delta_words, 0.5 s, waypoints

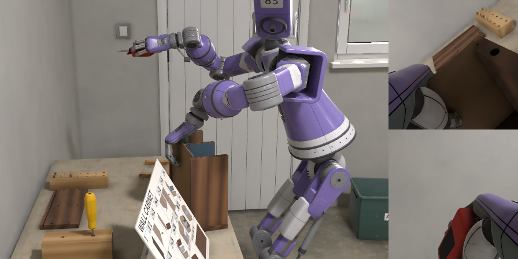R -224 338 2183, -73 34 59, -66 -16 -73, 33, tips -2 21 121, 25 64 124, 5 74 126, -14 67 122. L -56 620 1656, 7 100 -5, 99 -6 15, 0, tips 15 -41 124, 21 -53 125, 4 -52 124, -13 -50 120. Base. Camera 791, 0 29 96, 100 1 0

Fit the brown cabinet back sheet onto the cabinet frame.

R up 1 close 15t513548480i496477490m499480492r502491497 L down 3 tipaway 0t500463478i497526485m501510495r502505497 B500500500
